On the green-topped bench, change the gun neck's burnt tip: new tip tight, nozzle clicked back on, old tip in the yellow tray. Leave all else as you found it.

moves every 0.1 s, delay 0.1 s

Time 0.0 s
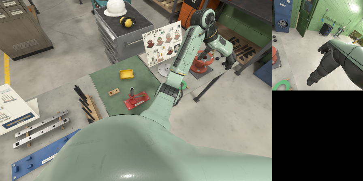C559 R608618371516599507591488461115t519487648i527625649m505626650r484626645e539622318

hold
B496500503
B487500510
B476500520
R500498496 B465499530
B456498538
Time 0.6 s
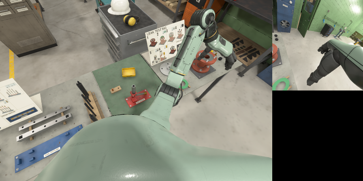C559 R608618371516599506591488461115t519487648i527625649m505626650r484626645e539622317

R499498498 B449498542
B446498543
B447498543
B450498541
B456498536
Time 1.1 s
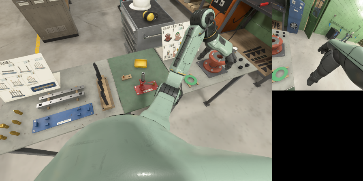C559 R608618372516599507591488461115t519487648i527625649m505626650r484626645e539622319

B465499529
B475499519
R500502502 B487500510
R501502502
hold
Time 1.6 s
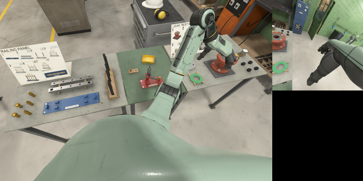C559 R608618371516598507591488461115t519487648i527625649m505626650r484626645e539623319

hold
hold
hold
hold
hold
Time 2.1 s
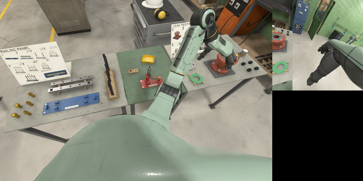C559 R608618371516599507591488461115t519487648i527625649m505626650r484626645e539622319

hold
Rm500498500
Ri497500500m500477498r500488501
Ri495500500m501448482r500451492
Ri493500499m502437455r502430465
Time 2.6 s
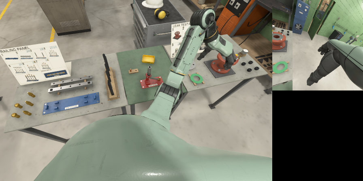C559 R608618371516599507591488461104t519487648i524625649m505597645r484605646e539622318

Rm502456450r503442438
Rm502482466r503475446
hold
Rm500498492
Ri500501500m500499495
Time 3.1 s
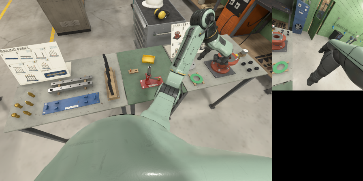C559 R608618371516599507591488461080t520487647i520621650m508553593r486549580e539622318

R496505504501498500500t500503501i500497500
R491514509503494499500t500507501i500493500
R483524515505490499500t500510501i500491500
R476532520507487498500t500511500i500491500
R472535522508485498500t500510500i500490500
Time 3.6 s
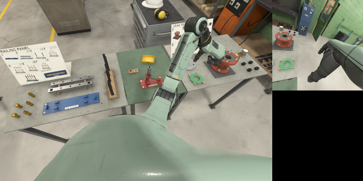C559 R603626377516598514595489471066t520496649i520612650m508552590r486549580e535628315

R469535521509485499500t500510500i500490500
R466533519510485500500t500510500i500490500
R463531517510485501500t500511500i500490500
R460528514511485502500t500511500i500489500
R458526512511486502500t500510500i500495500
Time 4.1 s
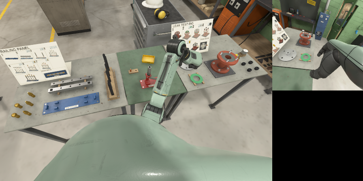C559 R584644388509594534600491498042t520513649i520596650m508552590r486549580e523644302

R456524509511487503500t500509500i500495500
R455521506512487504500t500503499i500494499m500500499r500500499
R453518503512487505500t501516497i502479496m500500497r500500497
R452516500512487506500t499500500i499500500m500501500r501500500
R451513497512488506500t500503500i500500501
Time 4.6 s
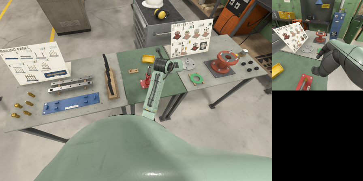C559 R558656393492584553598495521017t520529647i521578648m508552588r486549578e513656284

R451510494512489507500t499495502i498510502r500500501
R458506493511490506500t500497501
R468504494508492505500i499504500
R481503496505495504500t500499500i500501500
hold
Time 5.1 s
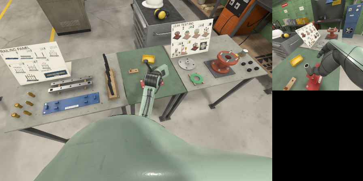C559 R535659390474572565593500538028t519523649i519588650m508553590r487549579e505662266

R500500500
hold
Rt500502500i500499500
R498504502t500503500i500498500
R495510506t501509499i501491499m500499498r500500499
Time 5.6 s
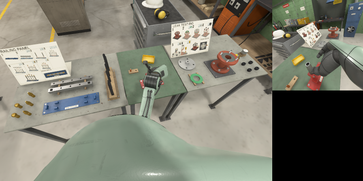C559 R534660390473571565592500538026t520525649i520588650m508553590r487549579e505662264

R492516510t500501500i500498500m500499500r500500501
R490521513500499500500t500499500r500500501
R491522515
R492519514m500501500
R494514512
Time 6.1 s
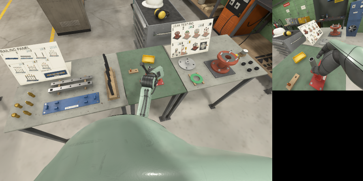C559 R530670397472571565592500539023t520527649i520586650m508552590r487549580e504662265

R496510509
R498505505
hold
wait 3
Rt500503500i500497500
Rt500505500i500494500
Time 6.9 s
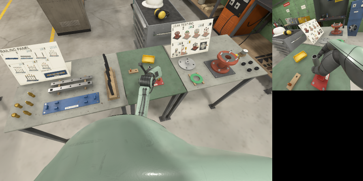C559 R528673400472571565592500539023t520527649i520585650m508553589r487549580e504662267

Rt500505500
Rt500505500i501494500
Rt500504500i501494500
Rt500504500i501494500
Rt500504500i500499500
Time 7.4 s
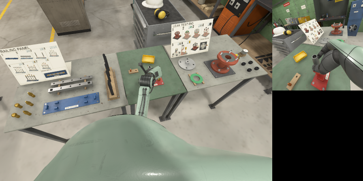C559 R528673400472571565592500539011t520534649i521577651m508553589r487549580e504662267

Rt499500500i500497500
Rt501516495i503482494m500500498r500500498
Rt503531488i506467486m500500496r500500496
Rt505540482i508458479
R499497500i508460480m500500496r500500496
R500493500i508460480m500500496r500500497
R500490500i508459480m500500496r500500497
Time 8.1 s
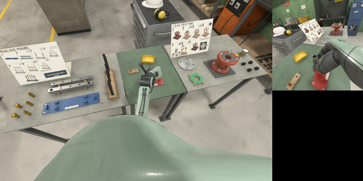C559 R528673400472571565592500539007t519537648i521575650m508553584r487549575e504662267

R500488500m500500496r500501497
hold
Rm500500497r500501497
Rm500500497r500501497
hold
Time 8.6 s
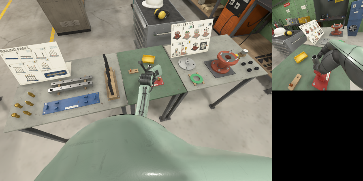C559 R528670400472571565592500539007t519537648i521575650m508553579r487550571e504661268

R500501500t507539483m500501498r500501498
hold
R500497499
R500490499e500491499
R500482500e500482499
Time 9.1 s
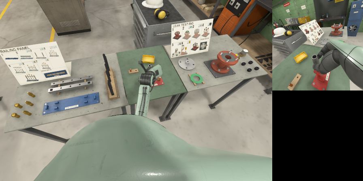C559 R528669400472571565592500539008t519537648i521575650m508554576r486551568e504661268

R500478500e500478500
R500477499e500479500
R500478500e500479500
R500485500e500482499
Re500491498
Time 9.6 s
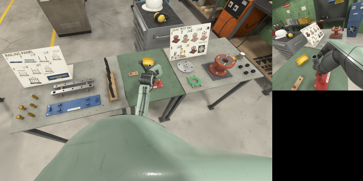C559 R528669400472571565592500539008t519537648i521575650m508554576r486551568e504660268

hold
hold
hold
hold
R502492497t506537484i507462482m500500499r500501499
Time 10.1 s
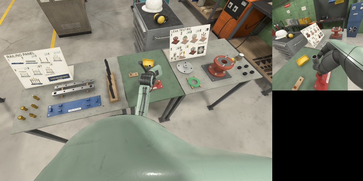C559 R528670400472571565592500539008t519537648i521575650m508554576r486551568e504661268

R505486492t506532488i506467486
R513491477501500499500t505528490i505470488
R519502463501500498500t504526491i505473490
R519518462501500498500t503524492i504475491
R515532470501500498500t503523492i503476491
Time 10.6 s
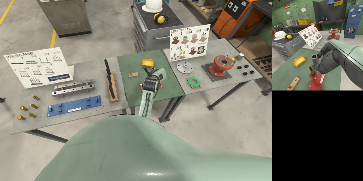C559 R535670387474571566592498539009t521537648i522575650m508554575r486552567e503663256

R510543482t503522493i503477492
R505549491t502521493
R503551494i502478492
R504550493t502520494
R504549493
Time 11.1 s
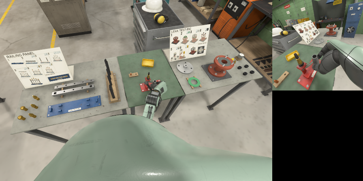C559 R539693380474571566592497540009t521536648i521575650m508554575r486552567e501664246

R503548494
R501544496i503479493
R501538498
R501527499
R500517499
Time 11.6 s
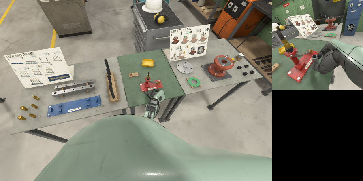C559 R540718378474571566592497539009t521536649i521575650m508554575r486552567e501664246

R500510500
R500506500t502520494
hold
R500500500
hold
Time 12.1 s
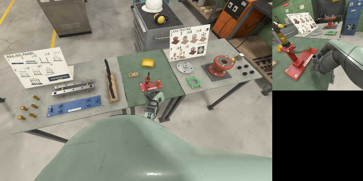C559 R540722378475571566592496539009t521536649i521575650m508554575r486552567e501664247

hold
Rt501510497i502490497
Rt501500500i500499500
Rt500499500i500501500
hold
R500500500t500499500i500501500
hold
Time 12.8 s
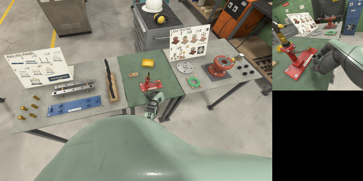C559 R540722378475571566592496539013t521533649i521577650m508554575r486552567e501664247

Rt500496500i499505500m500500501r500500501
Rt499493500i499508500m500500502r500498505
Rt499495500i499506500m500498508r500499506
Rm500500507r500499506
Rm500500507r500499506
Rm500500503r500498505
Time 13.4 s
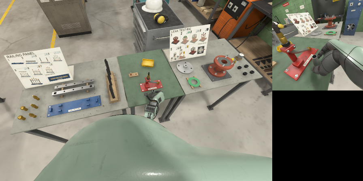C559 R540722378475571566592496539022t520527649i520585651m508553583r487550574e501664247

R500494499m499500503r500498504
R501482498m499500503r500499503
R500468498498501500500
R499457499494504500500m500500503
R497456502490507500500
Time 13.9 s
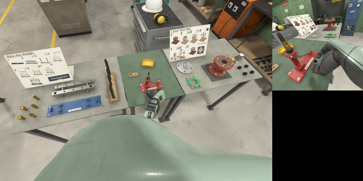C559 R540712378476572565593497538022t520527649i520585651m508553587r487548580e500664245

R496464506487509499500m500500502
R496471508486510499500
R495472510485511499500
R494471510484511499500
R494471510484511500500
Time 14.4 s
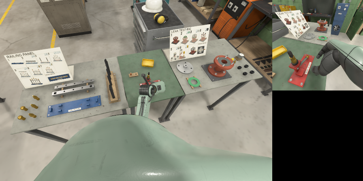C559 R538693380488587549598503519022t520527649i520585651m508552589r487548580e502663257

R492473513483511500500
R490474517482512499500
R488476520482512499500
R486481523484511499500
R484484525485510499500
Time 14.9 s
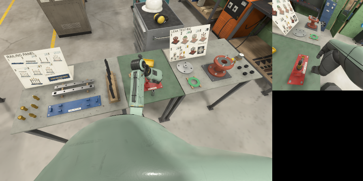C559 R534680387497598522600504496022t520527649i520585651m508552589r487548580e502655287

R484485524485510500500
R485488522487509500500
R489492517491506500500
R495496508496503500500
R499498501
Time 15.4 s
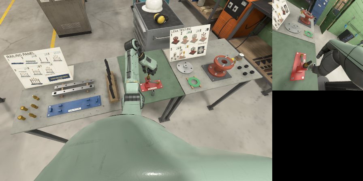C559 R527674397500600500598500479022t520527649i520585651m508552589r487548580e498636315

hold
hold
R500504503500502500500t500503500i501494500
R501508506500505500500t500505500i501493500
R502510508500509500500t500505500i501493500
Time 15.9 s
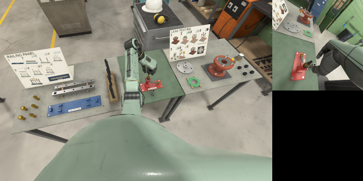C559 R527676398500600500597500476017t520530649i521581651m508552589r487548580e498634317

R502511508500510500500t499505500
R501512506500509500500t499502500i500496499
R500513503500507500500t500502500i500500499
R500510501501505500500
R500506500501503500500t500501500
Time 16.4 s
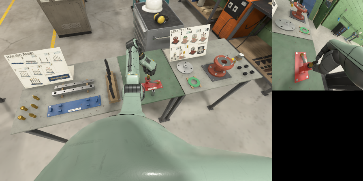C559 R527682401500600499592500462011t519534649i521576650m508553590r487548580e499628323

R500503500
hold
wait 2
Rt500504500i500499501
Rt500506500i500497501
Ri500496500
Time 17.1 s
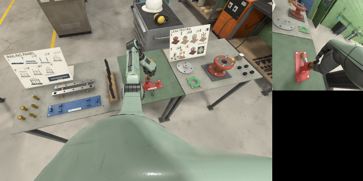C559 R527683401500600500592500460009t520537649i521577650m508553590r487548580e499628323

Rt500505500i500493500
Rt500505500i501494500
Rt500505500i501494500
Rt500501499
Rt501515495i502484494m500500498r500500498
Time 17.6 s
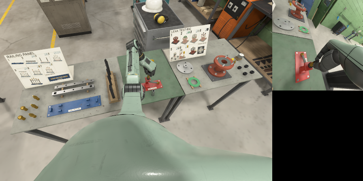C559 R527683401500600500592500460000t520542649i522570651m508553590r487548580e499628323

Rt503529488i505471487m500500496r500500496
Rt505539481i508462479
R500499500500496500500m500500496r500500496
R500499500500487500500t506539482m500500496r500500497
R500499500500478500500m500500496r500500497
R500499500500470500500m500500496r500501497
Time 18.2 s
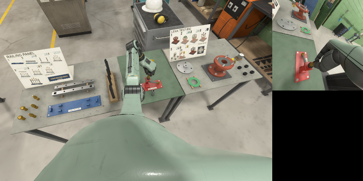C559 R527683401500600500596500473000t521544648i522568650m508553583r487548574e499634318

R500499501500465500500
R500500501501462500500t502538481m500500496r500501497
R500500501501461500500
R500499501501461500500t501538481i508462479m500500497r500501497
R500499501501462501500m500501498
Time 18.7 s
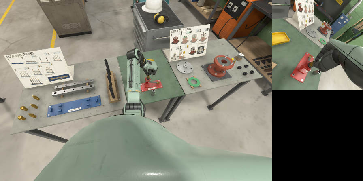C559 R527683401500600499591500541000t521544648i522568650m508553578r487550570e501648300

R500500500500464501500
R500500500500465500500r500501499
R500499500501465500500
R500499499501466501500
R500500499500467501500
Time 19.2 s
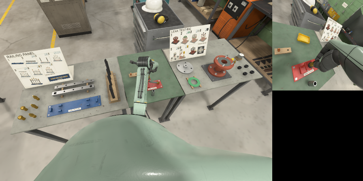C559 R527683401501600500550500587000t519544648i522568650m508554576r486551567e506653292

R500500500500467501500
R500499499500467501500
R500499499500467501500
R500500500499466500500
R500499499499465500500t507538482
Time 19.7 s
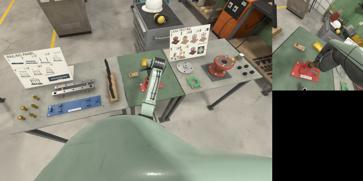C559 R527683401500600501481500598000t518544648i522568650m508554576r486551567e515650294

R500499499499464501500
R500500499499462501500
R500499499499461501500
R500499499499462501500
R500499499499464500500
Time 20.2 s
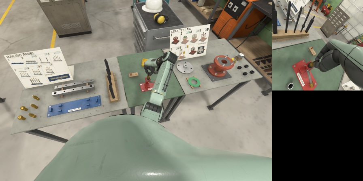C559 R527683401500600501426500567000t519544648i522568650m508554576r486551567e523641305

R500499499500468500500
R500499499500472500500
R500499499499474500500
R500499499499481500500
hold
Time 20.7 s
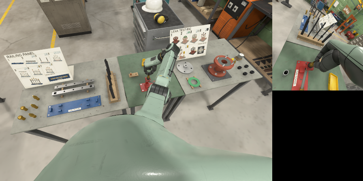C559 R527683401500600500401500514000t518544648i522568650m508554576r486551567e529624322

hold
Rt507536483i507464481
Rt503518494i503482493
Rt501500500i499500500
R500499499500502499500t500499500i500501500
